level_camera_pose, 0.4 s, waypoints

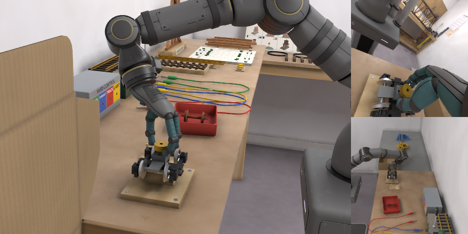R -13 317 727, 0 100 0, 67 0 -74, 38, tips 13 14 104, 18 64 105, 3 64 105. Base. Camera 404, 2 34 94, 100 -5 0
R497579432500600500567500426038t500500500i500500500m500500500 B500500500

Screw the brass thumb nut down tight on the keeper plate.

R497579432500600500594500465038i500501500
